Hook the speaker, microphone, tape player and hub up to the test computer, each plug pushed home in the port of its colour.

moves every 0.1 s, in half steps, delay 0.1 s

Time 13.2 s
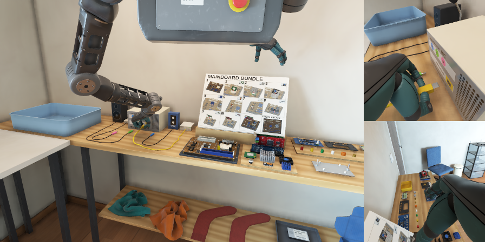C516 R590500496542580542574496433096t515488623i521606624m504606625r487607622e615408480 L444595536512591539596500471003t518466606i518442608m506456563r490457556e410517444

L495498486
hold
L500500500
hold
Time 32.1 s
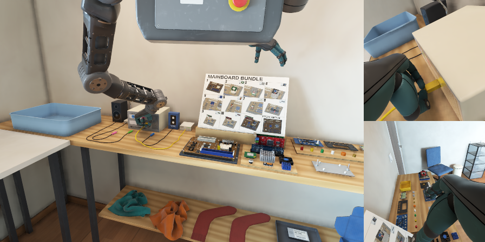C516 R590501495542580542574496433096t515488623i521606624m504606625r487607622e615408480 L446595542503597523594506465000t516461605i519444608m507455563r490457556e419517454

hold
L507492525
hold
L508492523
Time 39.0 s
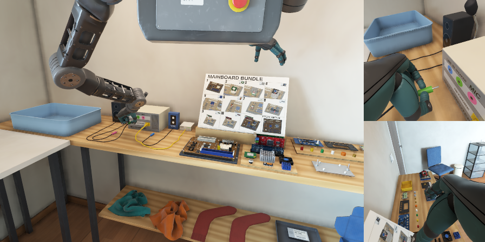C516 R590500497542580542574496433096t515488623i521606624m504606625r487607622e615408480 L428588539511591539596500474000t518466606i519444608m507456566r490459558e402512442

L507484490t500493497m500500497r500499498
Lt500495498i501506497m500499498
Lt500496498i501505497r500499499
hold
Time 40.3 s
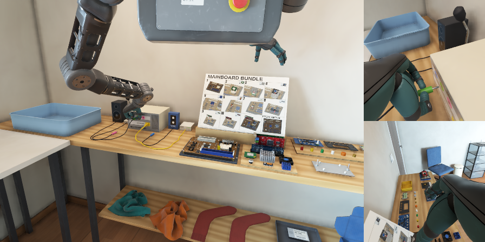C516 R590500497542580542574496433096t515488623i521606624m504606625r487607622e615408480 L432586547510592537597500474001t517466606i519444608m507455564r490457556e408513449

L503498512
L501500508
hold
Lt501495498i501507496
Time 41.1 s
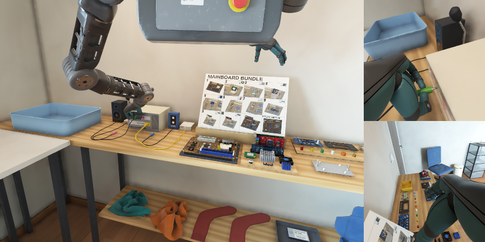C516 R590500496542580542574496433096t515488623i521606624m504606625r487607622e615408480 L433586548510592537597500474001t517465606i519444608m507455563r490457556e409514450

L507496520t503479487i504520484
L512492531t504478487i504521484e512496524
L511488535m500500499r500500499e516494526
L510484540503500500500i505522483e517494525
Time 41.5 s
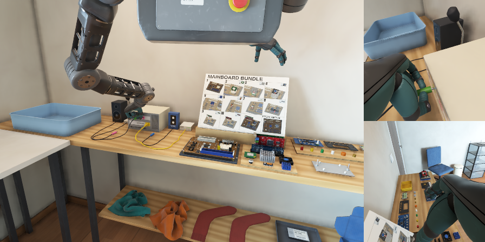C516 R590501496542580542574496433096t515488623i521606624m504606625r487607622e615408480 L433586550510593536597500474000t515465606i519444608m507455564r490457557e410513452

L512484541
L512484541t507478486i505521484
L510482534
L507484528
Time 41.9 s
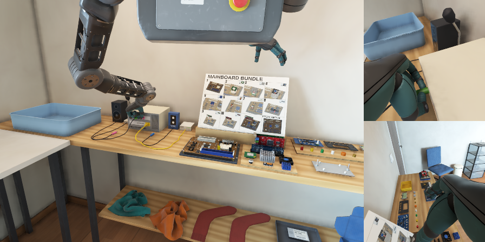C516 R590501496542580542574496433096t515488623i521606624m504606625r487607622e615408480 L434586552509593536597500474000t512464605i519444608m507455563r490457556e412513454

L502490514
L498494503
L496500495
L496502492
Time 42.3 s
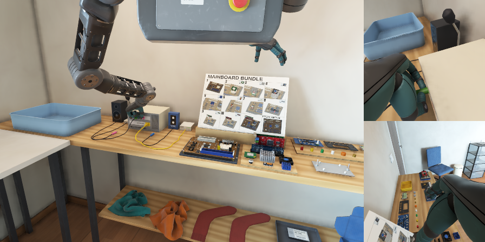C516 R590500496542580542574496433096t515488623i521606624m504606625r487607622e615408480 L434586552510592538597500474000t512464606i518444609m507455563r490457556e411513453

hold
L496500495t506481488i504520485
Lt506479486i505521483
hold
Lt504483490i503517488
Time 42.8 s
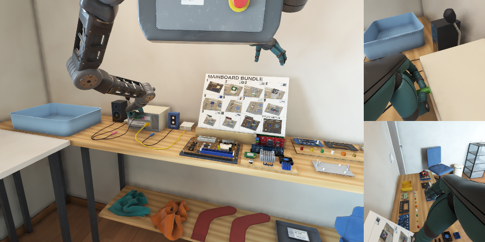C516 R590500497542580542574496433096t515488623i521606624m504606625r487607622e615408480 L434586552510592538596500474000t514464606i519445609m507455563r490457556e411513452

Lt502494497i501506496
L497500498t500501500i500499500
L497502498t500504501i500497500
Lt500505501i500495500
Lt502510500i499488499m500501505r500502504
L498498499t503510500i499491499m500501506r500503506
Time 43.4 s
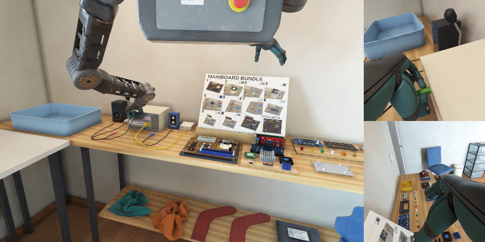C516 R590500497542580542574496433096t515488623i521606624m504606625r487607622e615408480 L434586552510592538597500474007t514469607i519440609m507455563r490457556e411513452

L498486493t503502500i499496499m500500506r500502508
L492474484m499500506
L474476468500504500500m499501505r500500504
L452486457503506500500e439478458
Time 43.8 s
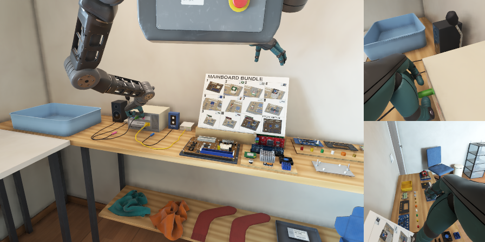C516 R590500497542580542574496433096t515488623i521606624m504606625r487607622e615408480 L433583550510592538597500474014t517474607i518433608m506456572r490460564e406512449

L427502444503508500500t500499500m500500502e426468446
L410510439504508498500e423460439
L404522435502508497500
L406530439502508497500
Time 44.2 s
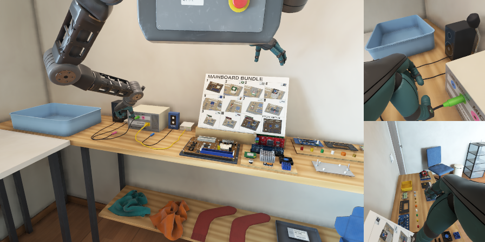C516 R590500497542580542574496433096t515488623i521606624m504606625r487607622e615408480 L418583539513591539595500469013t517473607i518433608m506457574r490460566e392505437

L427544451501506498500
L448552467502504501500
L473550480
L485540487
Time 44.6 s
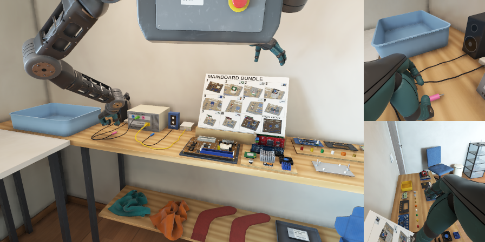C516 R590500497542580542574496433096t515488623i521606624m504606625r487607622e615408480 L404592530515591540594500465013t517472607i518433608m506457574r490460566e388503431

L492522494
L496508499500500500500
hold
hold
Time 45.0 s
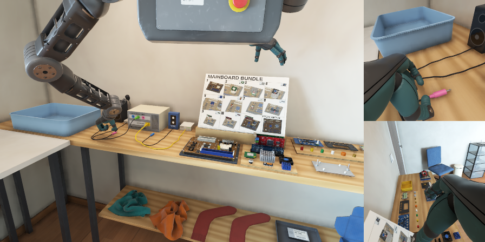C516 R590500497542580542574496433096t515488623i521606624m504606625r487607622e615408480 L403596528515591540594500465013t517472607i518433608m506457574r490460566e389504430

hold
L506510512
L511522523
L515530531e529522528
L512532528500498500500e530522530
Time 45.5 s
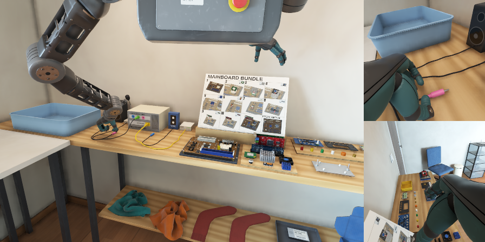C516 R590500497542580542574496433096t515488623i521606624m504606625r487607622e615408480 L404599531515591540594500465013t517472607i518433608m506457574r490460566e393507434

L507528520
L507522510
L502512504
hold
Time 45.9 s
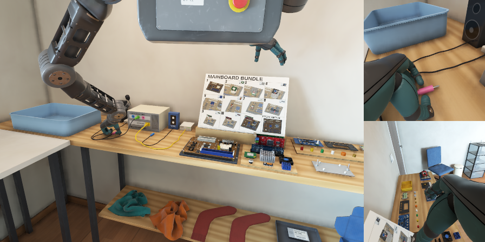C516 R590500497542580542574496433096t515488623i521606624m504606625r487607622e615408480 L406604535515591540594500465013t517472607i518433608m506457574r490460566e397510437

hold
hold
Lt500495500i500505500
L500500500497500500500
Li500505500
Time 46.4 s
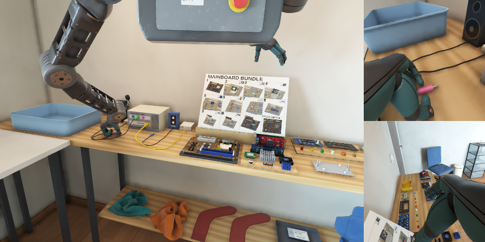C516 R590500497542580542574496433096t515488623i521606624m504606625r487607622e615408480 L405604535515591540594500466009t517470607i518436608m506457574r490460566e397510437

Li501505500
Lt500499500i500505500
Lt500498500i500505500
Lt500497500i500505500
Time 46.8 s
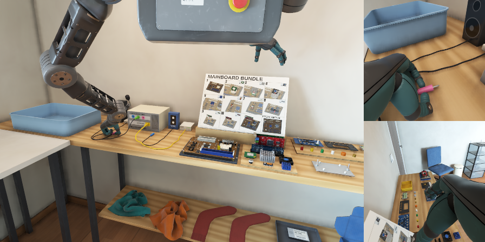C516 R590500497542580542574496433096t515488623i521606624m504606625r487607622e615408480 L405604535514591539594500466003t517467607i518442608m506457574r490460566e397510437

Lt500499499i500501499
L500500500t501498498i501504497m500500499r500500499
L500496500t501494496i501507495m500500497r500500497
L500484500503500500500t501492495i502509495
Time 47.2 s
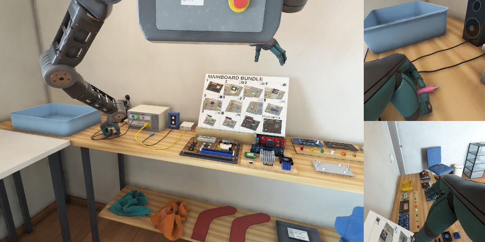C516 R590500497542580542574496433096t515488623i521606624m504606625r487607622e615408480 L405604535514591539594500466001t518466606i519444608m506457573r490460565e397510437

L503470500t501492496m500500497r500500497
L508450499504498505500t501491496i502509496m500500497r500500497
L522432501505496514500m500500497
L547422500508494523500t501493497i501507497m500500497r500500497e500498503
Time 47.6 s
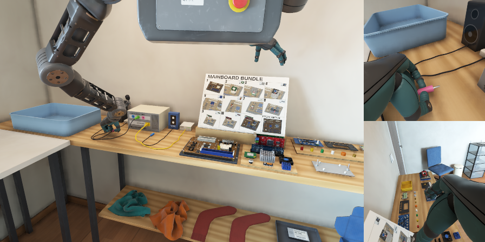C516 R590500497542580542574496433096t515488623i521606624m504606625r487607622e615408480 L406597535512591541594503466000t518465606i520444608m506456569r490460561e394508435

L574426497510490530500t501492496i500508495m500500497e521516515
L601446497511490533500t501491496m500500497r500499497e554538527
L614470499510490534500t501490495i501509495m500500497e581554535
L609486500509490531500r500499498e589550538
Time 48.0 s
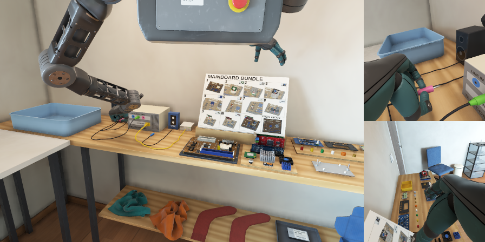C516 R590500497542580542574496433096t515488623i521606624m504606625r487607622e615408480 L421584535491588546593523473000t518465606i519445608m506456565r490459558e402513439

L587494499508492526500m500499498r500499499
L553498499507494520500
L527502497505496514500m500499499r500498499
L510502500502498507500
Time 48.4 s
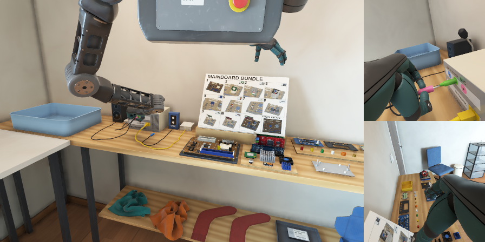C516 R590500497542580542574496433096t515488623i521606624m504606625r487607622e615408480 L436582535474583550589540479000t518465606i519445608m506455563r490458556e415519444

hold
hold
hold
hold
L503508512497500500500
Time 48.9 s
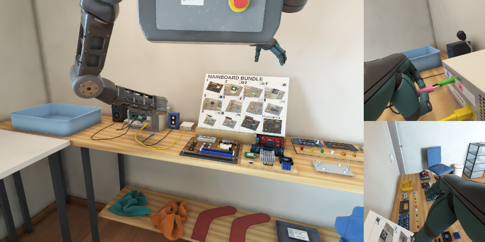C516 R590500497542580542574496433096t515488623i521606624m504606625r487607622e615408480 L436583535473582550589542480001t518465606i519445608m506455563r490457556e415520444

L507516525493500502500
L512518538493500502500
L512514541494500501500
L508508533
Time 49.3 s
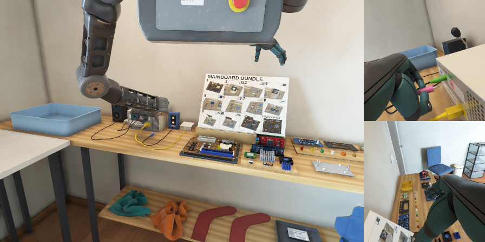C516 R590500497542580542574496433096t515488623i521606624m504606625r487607622e615408480 L438586540471583547588542478001t518465606i519445608m506455563r490457556e419520448

L507502525
L505500516499500502500
L505500514
L503500512
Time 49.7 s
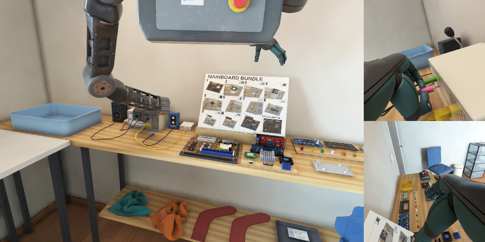C516 R590500497542580542574496433096t515488623i521606624m504606625r487607622e615408480 L439586545471584546588543478001t517465606i519445608m506455563r490457556e424520452

L501500508t501492497i502508496
Lt501495498i501506497
Lt501494498
L502500504t502493497i501507496
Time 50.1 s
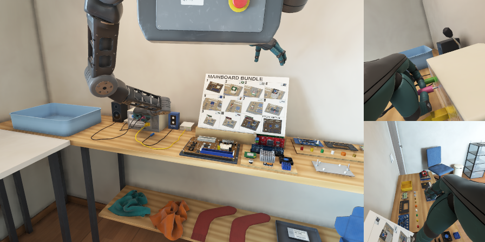C516 R590500496542580542574496433096t515488623i521606624m504606625r487607622e615408480 L439586546471584546588543478001t517466606i519445608m506455563r490457556e425520453

Lt502492496i502508495
Lt502491496i502509495
Lt502490496
L506498509t503485492i502514491m500500501r500501501
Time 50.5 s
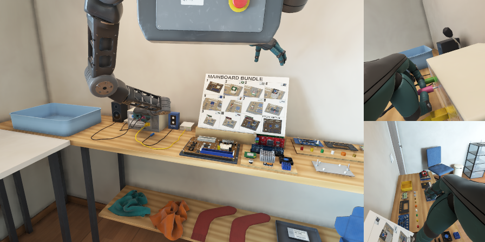C516 R590500496542580542574496433096t515488623i521606624m504606625r487607622e615408480 L439586546471584546588543478000t517465606i520445608m506455563r490457556e425520453

L509496519t504478486i503520485
L512494528i504521485
L511492533t504478486m500500499r500499500
L511488535r500499499
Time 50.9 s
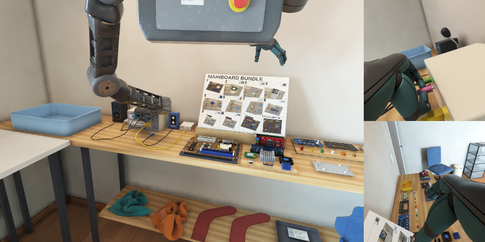C516 R590501496542580542574496433096t515488623i521606624m504606625r487607622e615408480 L440586548470584545588543478000t516464606i519445608m506455563r490457556e428520455

L512486538
L510486534
L511486535e507490520
L507488528e502492514
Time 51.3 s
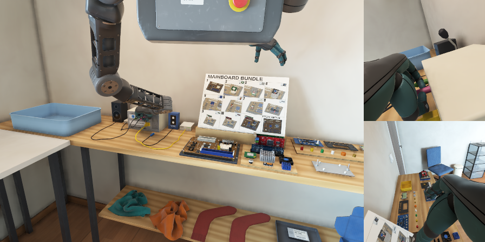C516 R590501496542580542574496433096t515488623i521606624m504606625r487607622e615408480 L441586549470584545588543478000t513464605i519444608m506455563r490457556e429519456

L503492517
L498498506
L496500499
L495502496
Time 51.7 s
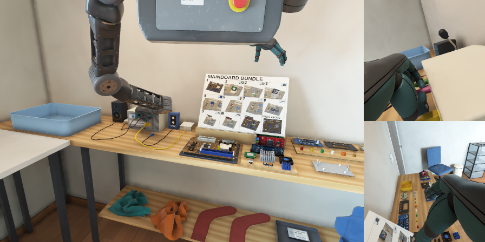C516 R590500496542580542574496433096t515488623i521606624m504606625r487607622e615408480 L440586549471584546588543478000t514464606i519445608m506455563r490457556e427519455

L497502498
L497502498
Lt505482489i504518487
Lt504486492i503514491m500499499r500499499
Lt503491496i502509495r500500499
L497502500t501497499i501504499m500501500
Lt500501500i500499500m500501501r500501501
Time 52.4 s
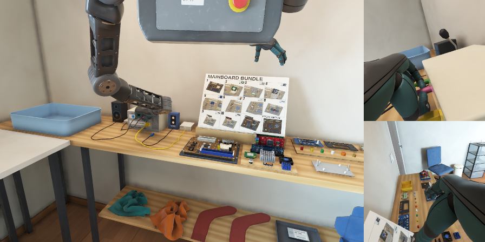C516 R590500497542580542574496433096t515488623i521606624m504606625r487607622e615408480 L440586549471584546588543478000t515465606i520445608m506454562r490456555e427519455

Lt500503501i499497500r500500501
Lt500505500i499495499
L499502502t501509500i498489499m500501505r500502504
L502498501t501509500i498491499m500502507r500503506
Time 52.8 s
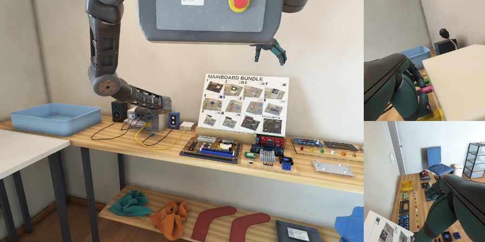C516 R590500497542580542574496433096t515488623i521606624m504606625r487607622e615408480 L440586549471584546588543478007t515469606i519440608m506455563r490457556e427519455

L506486492t502502500i499495500m500501507r500503507
L509474481500502497500m500500506r500501506
L512476469498504489500t501497500i500501500m500499504r500500504
L519484464497506480500m500499503
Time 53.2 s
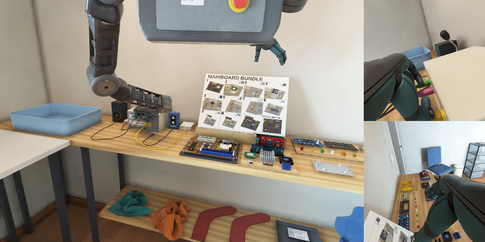C516 R590500497542580542574496433096t515488623i521606624m504606625r487607622e615408480 L441583546472584546588541477014t517474606i517433608m506457572r490460564e423520452

L525498452494508471500r500500501
L534508440492510464500m500500501e453498453
L539516427491512461500e452498447
L543522425493512462500e457498447
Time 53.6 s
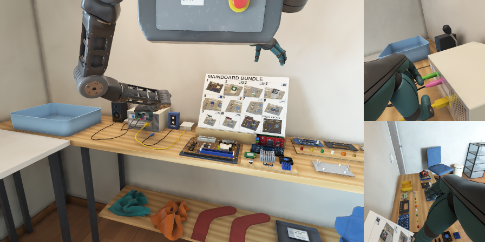C516 R590500497542580542574496433096t515488623i521606624m504606625r487607622e615408480 L448583536493590544593521471013t517472606i517434608m506456574r490460566e414520443

L535540439494510471500
L521554461495506479500
L509554484497504488500
L504542495499502492500
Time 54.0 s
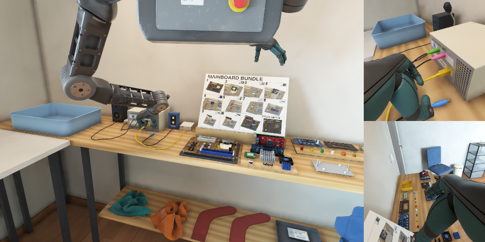C516 R590500497542580542574496433096t515488623i521606624m504606625r487607622e615408480 L455592525513591540594503465013t517472606i517434608m506456574r490460566e412521436

L500524500
hold
hold
hold
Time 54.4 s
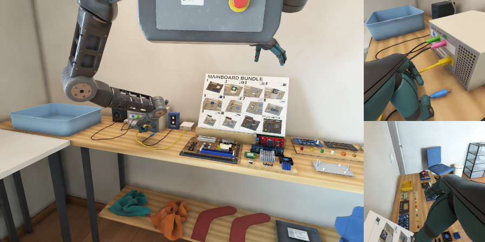C516 R590500497542580542574496433096t515488623i521606624m504606625r487607622e615408480 L455596525515590540593500464013t517472606i517434608m506456574r490460566e412521436

L505510514
L511524525
L515534533
L512536528
L507530520e525504523
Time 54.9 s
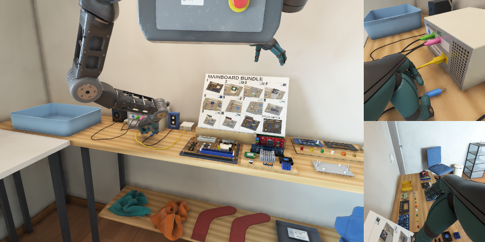C516 R590500497542580542574496433096t515488623i521606624m504606625r487607622e615408480 L456600529515590540593500464013t517472606i517434608m506456574r490460566e417522439

L505522514500498500500
L502512507
hold
hold
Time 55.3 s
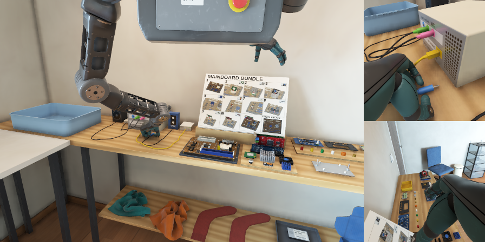C516 R590500497542580542574496433096t515488623i521606624m504606625r487607622e615408480 L457605532515590540594500465012t517472606i517434608m506456574r490460566e421523442

L500502500497502500500t500495500i500505500
hold
hold
Li501505500
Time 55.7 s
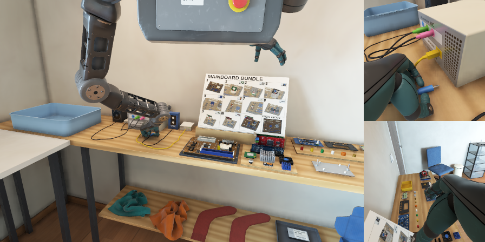C516 R590500497542580542574496433096t515488623i521606624m504606625r487607622e615408480 L457605532514591539594500465006t518468606i518437608m506456574r490460566e421523442

hold
Lt500498500i501505500
Lt500498500i500505500
Lt500497500i500505500
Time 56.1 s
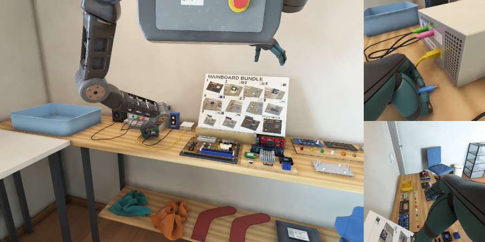C516 R590500497542580542574496433096t515488623i521606624m504606625r487607622e615408480 L457605532514591539594500465002t517466606i518442608m506456574r490460566e421523442

Lt500500499i500502499
L503498500t501496498i501505497m500500498r500500498
L501488498t501492496i502508495m500500497r500500497
L500472500501500498500m500500497r500500497
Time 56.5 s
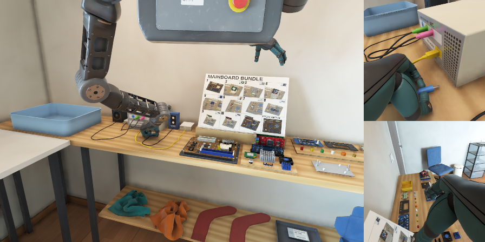C516 R590500497542580542574496433096t515488623i521606624m504606625r487607622e615408480 L458604532515591539593500464000t518465606i519444607m506456572r490460564e421523442

L497450500499498494500t500496498i500504498m500500497r500500497
L496428502495496489500t500497499i500503499m500500497r500500497
L488410503491494481500m500500497r500500497e449476495
L474408506487492473500i501504498m500500497r500499497e439468495
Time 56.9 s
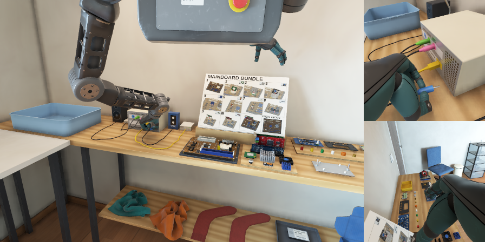C516 R590500497542580542574496433096t515488623i521606624m504606625r487607622e615408480 L457593532519591538594495466001t517465606i519443608m506456569r490460561e416522441

L442428512485492467500t501496498m500500497e430462491
L413456518483492465500t501495497i501505497m500500497r500499498e429460485
L391482520485492467500t501496498i501504498m500500497r500499498e433458483
L387498522488492469500t500497499m500499498e443458486
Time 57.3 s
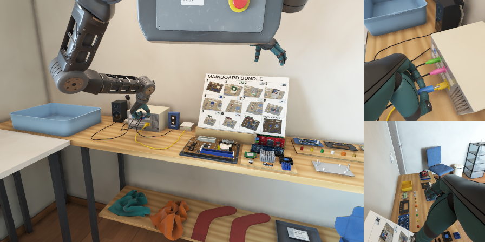C516 R590500497542580542574496433096t515488623i521606624m504606625r487607622e615408480 L443580535539587530591468474000t518465606i519444607m506456564r490458557e400513438

L399508520489492475500i500504498r500499499e459466492
L417512516493494480500e472476497
L442514512493496485500
L459514505496498492500
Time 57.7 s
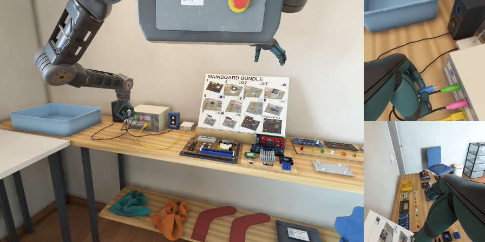C516 R590500497542580542574496433096t515488623i521606624m504606625r487607622e615408480 L426582538551582527586453480001t517466606i519444607m506455563r490457556e394507437

L480508503498498496500
hold
L500502500
hold
hold
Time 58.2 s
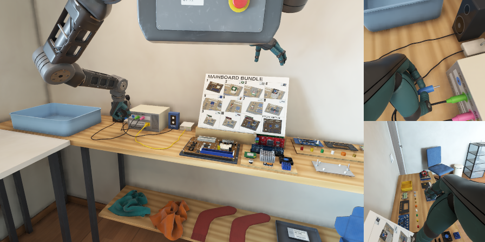C516 R590500497542580542574496433096t515488623i521606624m504606625r487607622e615408480 L423583538552581527586452482001t517466606i519444607m506455563r490457556e394507437

hold
L504506515500504500500
L509512529500506500500
L512514541500506500500
L510512540499504502500
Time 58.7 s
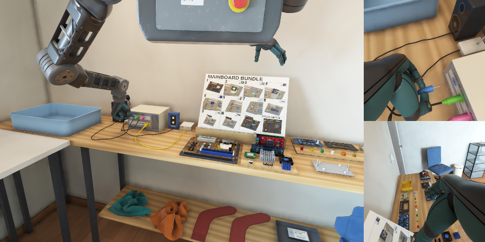C516 R590500497542580542574496433096t515488623i521606624m504606625r487607622e615408480 L425585543553581525585451479001t517466606i519444607m506455563r490457556e397509441

L508508533
L507502525500502500500
L504500518
L504500515
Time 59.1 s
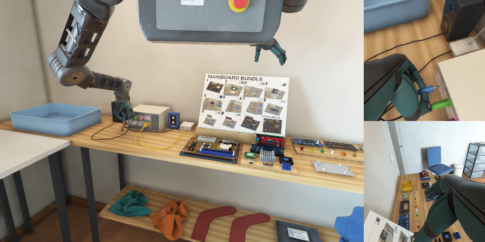C516 R590500496542580542574496433096t515488623i521606624m504606625r487607622e615408480 L426586548553581524585451478001t517466606i519444607m506455563r490457556e401510446

L503500512
L504500508
Lt501496498
Lt501495498i501505498
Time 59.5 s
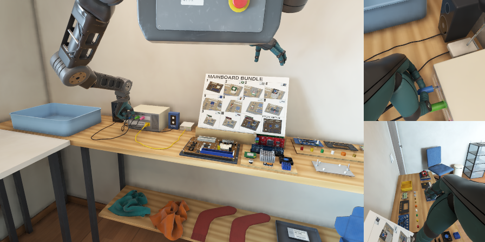C516 R590500496542580542574496433096t515488623i521606624m504606625r487607622e615408480 L426586550553582524585451478001t517465606i519444607m506455563r490457556e402510447

Lt501494497i501506497
Lt501493497i501507497m500500499
Lt501492496i501507496
L503498510t502486493i503513492m500500501
L507496520t503480488i504519487m500500501
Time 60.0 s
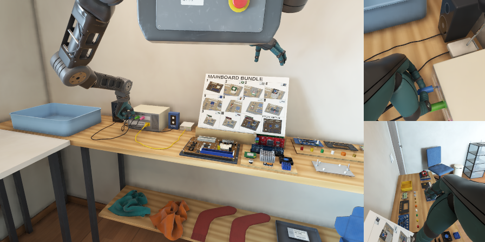C516 R590500496542580542574496433096t515488623i521606624m504606625r487607622e615408480 L426586550553582524585452478000t517465606i519444607m506455563r490457556e402510447

L510492530t504479487i505519486
L513488537i505521486m500500499
L513486539t505479487i505521485
L515482543
